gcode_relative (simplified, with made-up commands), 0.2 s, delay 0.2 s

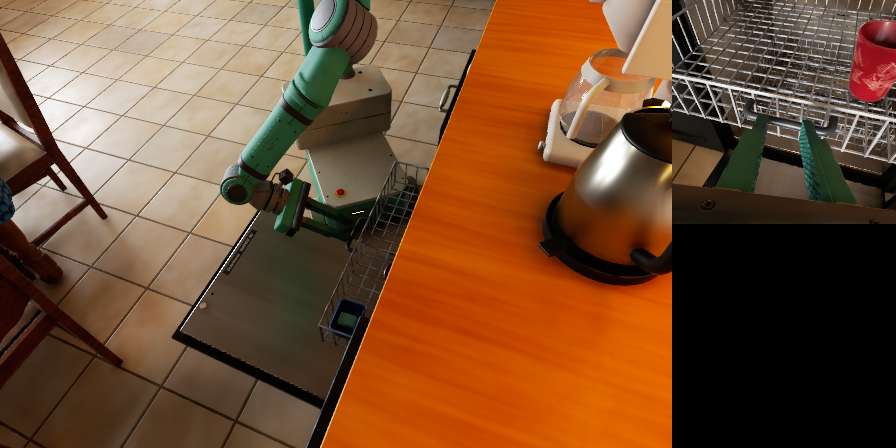R 571 -202 72, 30 79 -54, 89 -43 -13, 34. Camera 1195 -330 878, -62 11 -78, 25 96 -7

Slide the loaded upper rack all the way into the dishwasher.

G91 G1 X24.5 Y31.1 Z0.3 A0.9 B0.0 C0.8 S34.4
